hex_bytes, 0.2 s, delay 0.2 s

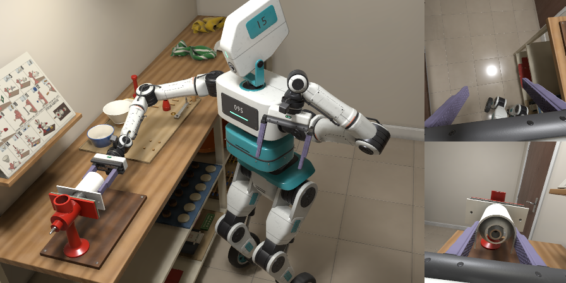R -513 1103 1350, -33 8 -94, -94 0 33, 73. L 151 940 1254, -22 95 -20, -93 -15 33, 128. Base. Camera 1264, -4 56 82, 100 7 0

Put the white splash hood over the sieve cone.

800800800800800800825800800800800800800000800800800
